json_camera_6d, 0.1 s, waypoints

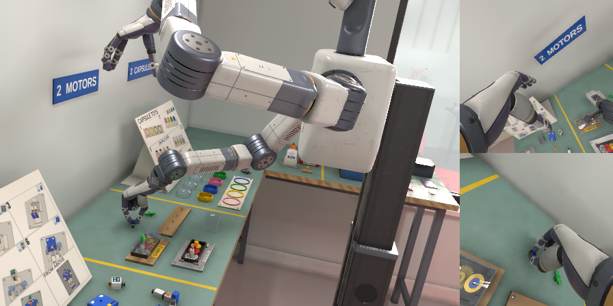R -300 206 1413, -13 95 30, -97 -18 15, 2, tips 15 34 124, 16 57 124, 6 44 68, -9 40 60, -21 40 55. L -240 -209 1132, -13 94 30, 97 18 -14, 96, tips 15 12 123, 21 -106 124, 4 -106 125, -13 -107 122, -28 -104 102. Camera 688, 13 -94 -30
{"right": {"position": [-0.300, 0.206, 1.413], "rotation": [-0.199, 0.272, -0.942, -0.972, -0.179, 0.153], "gripper": 0.002, "thumb": [0.015, 0.034, 0.124], "index": [0.016, 0.057, 0.124], "middle": [0.006, 0.044, 0.068], "ring": [-0.009, 0.040, 0.060], "little": [-0.021, 0.040, 0.055]}, "left": {"position": [-0.240, -0.209, 1.132], "rotation": [0.191, -0.274, 0.943, 0.973, 0.181, -0.144], "gripper": 0.096, "thumb": [0.015, 0.012, 0.123], "index": [0.021, -0.106, 0.124], "middle": [0.004, -0.106, 0.125], "ring": [-0.013, -0.107, 0.122], "little": [-0.028, -0.104, 0.102]}}

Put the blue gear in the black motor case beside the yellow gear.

{"right": {"position": [-0.275, 0.167, 1.392], "rotation": [-0.199, 0.277, -0.940, -0.971, -0.185, 0.151], "gripper": 0.000, "thumb": [0.016, 0.038, 0.123], "index": [0.016, 0.053, 0.123], "middle": [0.006, 0.044, 0.065], "ring": [-0.010, 0.040, 0.059], "little": [-0.021, 0.041, 0.053]}, "left": {"position": [-0.240, -0.209, 1.132], "rotation": [0.191, -0.274, 0.943, 0.973, 0.181, -0.144], "gripper": 0.096, "thumb": [0.015, 0.012, 0.123], "index": [0.021, -0.106, 0.124], "middle": [0.004, -0.106, 0.125], "ring": [-0.013, -0.107, 0.122], "little": [-0.028, -0.104, 0.102]}}
